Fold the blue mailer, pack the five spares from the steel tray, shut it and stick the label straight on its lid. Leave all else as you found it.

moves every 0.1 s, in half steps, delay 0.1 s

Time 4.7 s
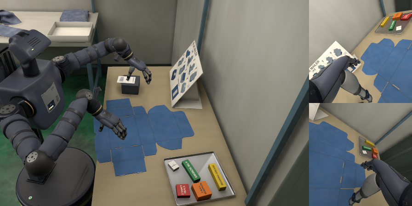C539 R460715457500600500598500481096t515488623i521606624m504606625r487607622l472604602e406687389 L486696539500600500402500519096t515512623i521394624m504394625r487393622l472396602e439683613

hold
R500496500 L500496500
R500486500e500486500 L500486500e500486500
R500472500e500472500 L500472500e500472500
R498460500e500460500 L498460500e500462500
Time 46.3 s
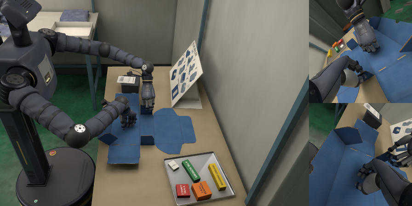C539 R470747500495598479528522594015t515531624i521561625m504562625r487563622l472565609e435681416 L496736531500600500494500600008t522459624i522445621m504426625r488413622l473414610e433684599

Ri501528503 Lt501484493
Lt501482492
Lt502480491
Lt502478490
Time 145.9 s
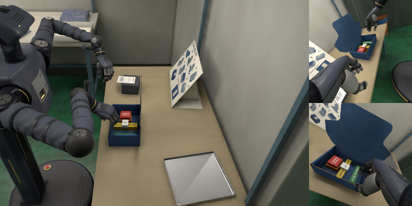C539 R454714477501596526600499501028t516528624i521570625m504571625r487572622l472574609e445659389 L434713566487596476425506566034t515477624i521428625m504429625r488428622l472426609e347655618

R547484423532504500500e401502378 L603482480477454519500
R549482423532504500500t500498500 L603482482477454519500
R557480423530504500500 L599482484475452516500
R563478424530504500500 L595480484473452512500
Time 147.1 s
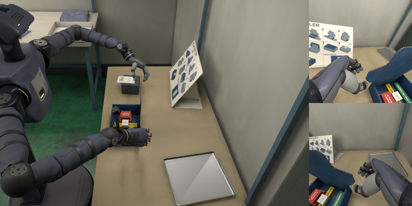C539 R492703446498569572600500503034t515522624i521571625m504571625r487572622l472574609e412659353 L489703551502569428400499496034t515477624i521428625m504429625r488428622l472426609e387665615

R498498500
hold
hold
hold
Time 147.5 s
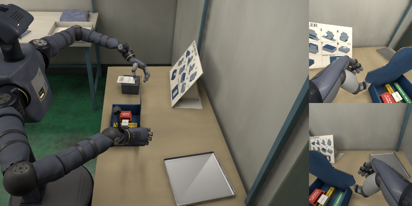C539 R492703447497569572600500504034t515522624i521571625m504571625r487572622l472574609e414659354 L488703551503569428400500496034t515477624i521428625m504429625r488428622l472426609e389665614

R502502500 L504502502
R500502500
hold
hold
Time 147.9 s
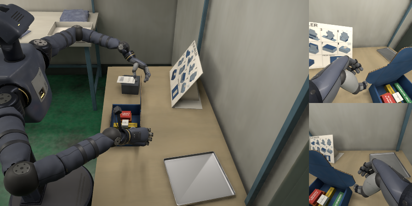C539 R493703447497569572600500504034t515522624i521571625m504571625r487572622l472574609e414659354 L489703551503569428400500496034t515477624i521428625m504429625r488428622l472426609e389665614

hold
R499506522t500504500i500496500m500495500r500494500l500495500 L502506476t500496500i500504500m500504500r500505500l500505500
R499512546 L501512454
R501514554t500504500i500496500m500495500r500494500l500495500e537504524 L503514446500500498500t500496500i500504500m500504500r500505500l500505500
R501512548500500498500t500504500i500496500m500495500r500494500l500495500 L503514452t500497500i500504500m500504500r500505500l500505500e523496491
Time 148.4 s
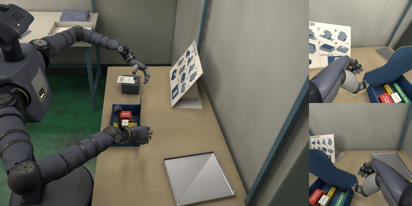C539 R492705451497569572600500504028t515525624i521568625m504567625r487568622l472570609e417660356 L489704546503569428400500496028t515475624i521431625m504432625r488432622l472430609e391665614

R500506530i500496500m500495500r500494500l500495500 L502506472t500497500i500504500m500504500r500505500l500505500e514492495
Rt500503500i500496500m500495500r500494500l500494500 L499498490t500497500i500504500m500504500r500505500l500505500e504496498
R498500498t500504500i500496500m500495500r500494500l500494500 Lt500496500i500504500m500504500r500505500l500505500
Rt500504500i500496500m500495500r500494500l500494500 L498500500i500504500m500504500r500505500l500505500
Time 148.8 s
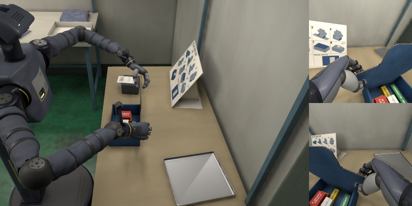C539 R493706458498569572600500504019t515529624i521563625m504561625r487560622l472564609e421660359 L490706540503569428400500496020t515471624i521436625m504437625r488438622l472436609e394665612

Rt500504500i500496500m500495500r500494499l501494500 Lt500496500i500504500m500504500r500505500l501505500
Rt500504500i500496500m500495500r500494499l501494500 Lt499496500i500504500m500504500r500505500l501505500
Rt500504500i500495500m500495500l500495500 Lt499496500i500504500m500504500r500505500l500505500
R496502500500502500500t500504500i500495500m500495500 L498500500502496500500t500496500i500504500m500505500r500505500l500505500
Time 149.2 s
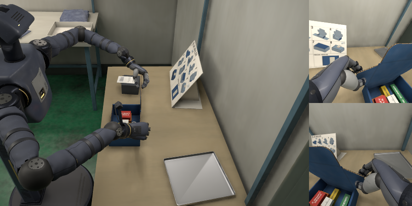C539 R493706458498569572600499504008t515534624i521558625m504555625r487553622l473556610e421660359 L489706540503569428400501496010t515467624i521441625m504442625r487444622l473443609e394665613

R482502501500514500500t500504500i500495500 L484502499502486498500t500496500i500504500m500505500l500503500
R470502504500524498500t499500500i500495500m499500500 L470502496500476498500t500496500i500505500m500505500
R463502508500530496500t500505498i500499499m500499499l500496500 L463500490498470496500t500501500i500505500r500500499
R465502512500532496500t501510496i500497498m500497498 L465502484498470496500t500496498i500501499m500500499r500502499l500502500
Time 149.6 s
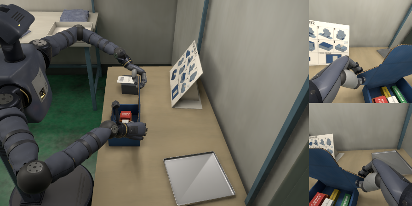C539 R490707458505570572600499495001t515536625i521553626m504552626r487551621l472553610e419664358 L487707540510570429401501487002t515463625i521446625m504447625r487447622l472447609e390664614

R467502516502532496500t502515495i500496497m500496498r501498499 L469502480498470496500t502490496i499502498m500501498e480530503
R464502524502534496500t502513496m500495498r501496499 L468504474498466496500t502484495i499504497m500503498e488544497
R458502537502544494500t503512496 L462504462498454496500t503487496i499506497r501503499e509554489
R457502551504552492500i499494498 L463504450496446494500t502489497i500508497m500504498e538564476
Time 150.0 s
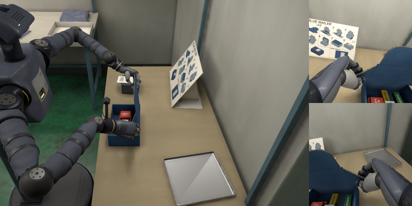C539 R484707460524569568595496470000t514539623i521553625m504552625r487552622l472550610e420670359 L481707537529569434407504464000t514460623i521446625m504447625r487448622l472449609e385669615

R468502558506552492500i499492497 L473504444495446492500t502491497i500508498e567570458
R479502555506546494500t501511496i500492497 L483504447495454492500t500490497m500503499
R485504547504534496500 L489504451494468496500t498491497
R492504540504520498500 L495504460494482498500t498489496i500512496
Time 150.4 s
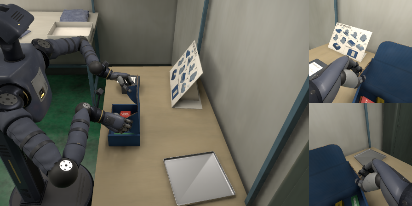C539 R478707467552565555577492436001t519539624i520558626m504552625r488549621l472549610e434682378 L476707529557565450429508431001t519459624i520441627m504446625r488450621l472449609e396681608

R496504530 L498504468496496500500
hold
hold
hold
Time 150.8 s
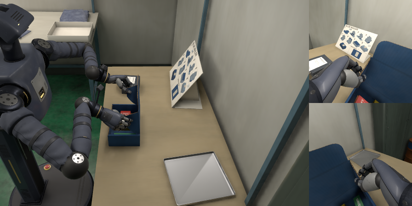C539 R477707470560564548568492427002t521539623i520560626m503553626r488549621l472549610e438686387 L475707527563564456438509422003t521459623i520438627m503444626r488450621l472449609e402687603

R501504508502480502500t497507498i500492498m501497498 L501504492498518504500t498494498i501509498m501504499
R504502496500468502500t500501500i500499500m500499500 L502504504500530504500t500499500i500502500m500501500
R507502480498456504500t500499500i500501500m500501500r500501500l500501500 L505504518500542504500t500501500i500499500m500499500r500499500l500499500
R510502469498450504500t500498500i500502500m500502500r500503500l500503500 L506504532502548504500t499503500i500498500m500498500r500497500l500497500
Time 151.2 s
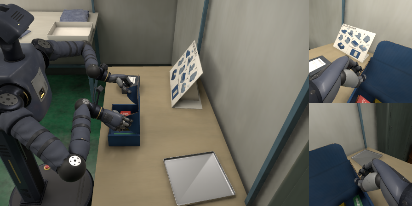C539 R478707469555565553574492433003t522539624i520561627m504554626r488549621l472549610e436684381 L475707528559565452432508428004t521459624i520436628m504443627r488450621l472449609e398684606

R499498454498454502500t499497500i500504500m500504500r500505500l500504500e422444397 L495498548502544504500t499504499i500497499m500496499r500495500l500496500
R486490443498464502500t498493500i500506499m500509499r500508500l500507500 L482492557502536502500t499507500i500496499m500493499r500492500l499492500
R484486443498468500500t496484501i500511499m500517500r500519501l500519500 L478488557502534500500t497515501i500491498m500488499r500481501l500481500
R491486451496466496500t496477501i500517499m500519499r500521501l500523501 L487486549504534496500t496523502i501485499m500485500r500478501l500476500
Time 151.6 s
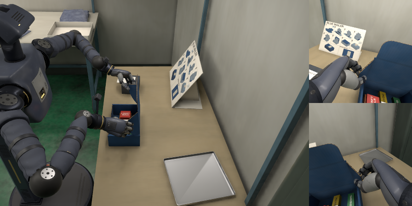C539 R477707460535567565591493459012t521535624i520565626m503559626r488554621l472554609e421674361 L474707536541567438413507451013t520464623i519433627m504439626r488445621l472444609e381672616

R512490471497466492500t496482501m500514500r500523500l500520500 L510490533504534492500t496520501i501486499m500482500l500482501
R531494486497466488500i501508500m500511500l500515499 L531494516505534490500t497513500i501492500r500488500l501486499e506480502
R540498495497466488500l501509499 L540498508505534488500r500492500l501493499
R534498494497472490500 L534496506505528488500
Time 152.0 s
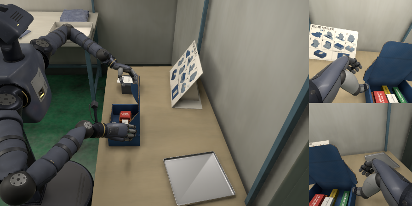C539 R478704454522567571597486483052t516513625i521582625m503579626r488581621l472580610e409668352 L474705543527567431404513475053t516487625i520418625m503419626r488422622l472419610e374665618

R524496496499478492500 L524496505503522490500
R518496497499480492500t499499500 L518496507502518492500i500501500
R520496497499482492500 L520498507502518492500
R522498497498482494500 L522498505504518492500
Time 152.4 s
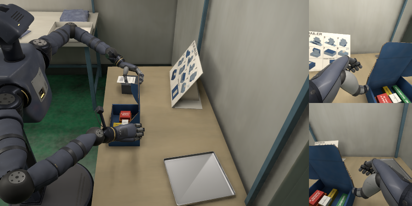C539 R483704453513567573598479501056t516512625i521583626m503582626r488583621l473585609e409665352 L480704544520567429402521492056t515489625i521417626m503417625r488417622l473415609e379662617

R522498499496480494500 L522498503504520492500
R522496499497480492500 L522496503502522492500
R522496499499478490500 L524496505502522492500
R526496498499478490500 L524496505503522490500
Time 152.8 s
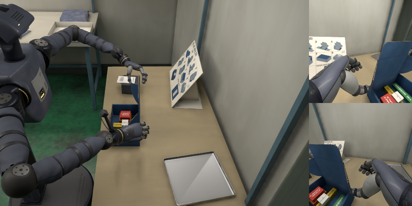C539 R488703453506568573595474516056t515511625i521583626m503583626r488583621l473585609e413659353 L484703545513568428404526507056t515489625i521418626m503417625r488417622l473415609e384667616

R528494500497480492500 L524496500503522490500
R525498524496484494500 L526498474502518492500
R517500551498488494500 L521498447502514494500
R487504553500492494500 L494500443502508494500
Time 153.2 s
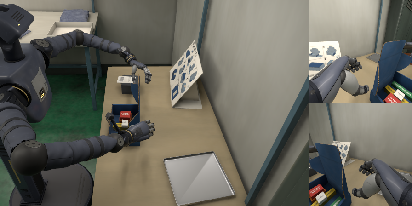C539 R493702454500569572590468530056t515511625i521583626m503583626r488583621l473585609e422643361 L489703544506569428408532522056t515489625i521418626m503417625r488417622l473415609e391672613

R459506542500496494500 L463504452500502494500
R443506539500500494500 L447506455500500494500
R445508543500502494500e475614482 L451508453501500492500
R457514539501502492500t502500499e480600495 L461514453501500492500
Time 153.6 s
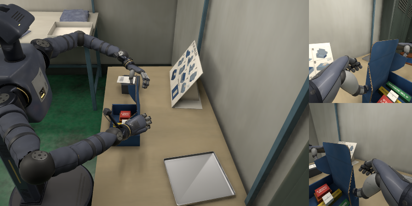C539 R485704466501569572587464534056t514511625i521583626m503583626r488583621l473585609e421663359 L483703532507570428410536526056t514489624i521418626m503417625r488417622l473415609e390672613

R466518538501500488500e484592505 L467520456499500490500
R458530527501502484500e470596502 L460530469499498484500
R451540515503504480500 L451542483499496480500t502501500
R451548511505508480500t502499500 L453550487499492482500t502501500
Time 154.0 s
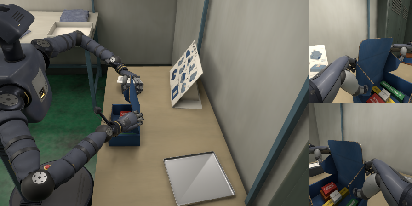C539 R479708472507569572584458533056t514512624i521583626m503583626r488583621l473585609e417678359 L477708525513569429413543525056t514488624i521418626m503417625r488417622l473415609e387674613

R459554515505512486500i500498499 L461556482497488488500t503501500
R473558520504514492500t503499501 L475556478497486492500
R483552523506514496500 L483550477494486496500t503500500
R489534515504510498500i499499500m501500499 L491532483496490498500
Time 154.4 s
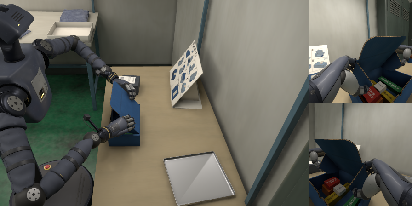C539 R471718475520566573582448525057t515511624i521583625m503583626r488583621l473585609e406699362 L469718521526566429417552518057t515489624i521417626m503417625r488417622l473415609e381682613

R496514508502504500500m501499499 Li501501499m501501500
Rt502501500i499499501 L500504498i501501499r500501500
Ri500499501m500498500 Lm500502500
Rt501503500i500498500m500499500l500495500 Lr499502500
